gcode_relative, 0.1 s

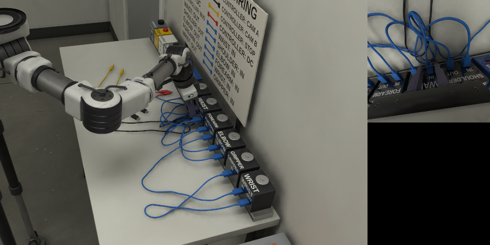R 771 -53 861, 26 0 -97, -1 100 0, 30. Base. Camera 364 -1055 1696, 28 72 -64, 95 -31 6

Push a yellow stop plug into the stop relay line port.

G91 G1 X-14.9 Y7.7 Z6.3 A-0.3 B0.2 C1.3 S29.7
